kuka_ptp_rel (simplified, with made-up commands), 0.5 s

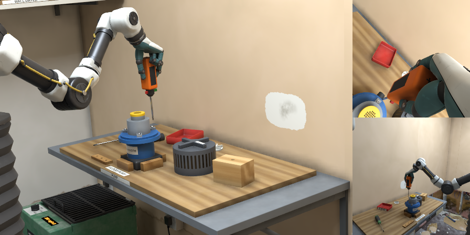R joints 49 10 85 1 -97 11, 616 -323 326, 1 1 -100, 96 -27 0, 35, tips 16 21 124, 22 72 125, 6 72 125, -10 43 56, -22 42 51. Torso joints 449. Base. Camera -1123 -1270 640, 87 43 -23, 43 -90 -7

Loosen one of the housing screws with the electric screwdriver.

PTP_REL {A1 0.01, A2 -0.22, A3 -0.21, A4 -0.25, A5 0.20, A6 -0.01}
GRIP(20.7)
